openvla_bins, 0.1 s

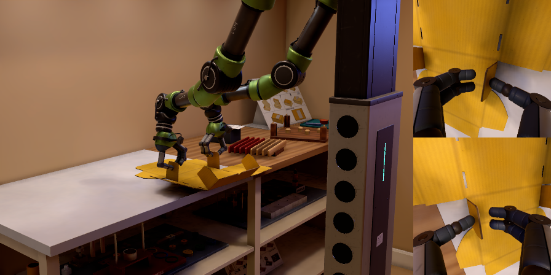R 22 80 2082, -14 98 -11, -69 -18 -71, 22, tips 0 -20 128, 12 19 130, -12 19 130. L -112 111 1946, 32 88 36, -62 48 -62, 21, tips 0 20 128, 12 -18 130, -12 -18 130. Base. Camera 563, -1 -98 -21

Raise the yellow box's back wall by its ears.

128 128 129 128 128 126 32 128 129 129 128 127 128 128 127 128 127 128 127 126 129 129 31 128 124 127 128 131 127 128 130 126 128 128 128
